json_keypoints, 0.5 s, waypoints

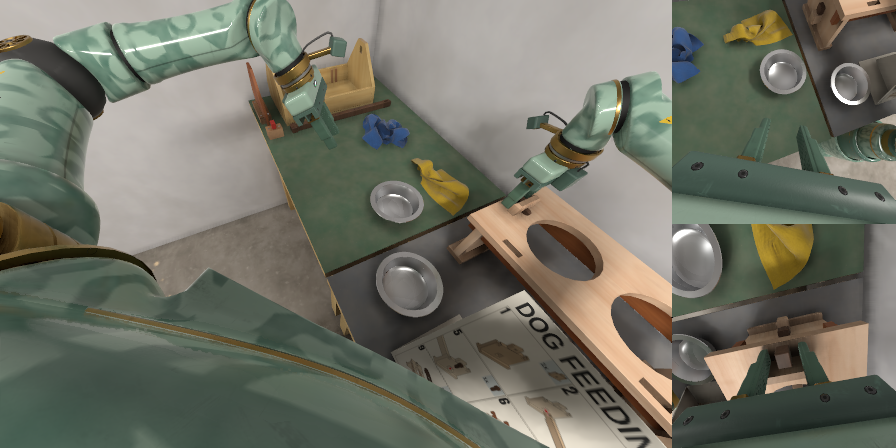R 585 -200 180, 0 1 -100, 77 -64 0, 40. L 504 220 263, 14 -45 -88, -94 -33 2, 38. Base. Camera 124 30 573, 48 23 -84, 43 -90 0
{"right": {"points": [585.1, -200.7, 299.7, 562.1, -180.7, 179.9, 608.3, -218.8, 179.6]}, "left": {"points": [486.6, 274.4, 368.4, 476.5, 210.7, 263.2, 530.9, 230.0, 262.1]}, "base": [0.0, 0.0, 0.000]}

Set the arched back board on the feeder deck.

{"right": {"points": [585.2, -200.3, 312.0, 562.1, -180.3, 192.2, 608.3, -218.4, 191.9]}, "base": [0.1, 0.0, 0.000]}
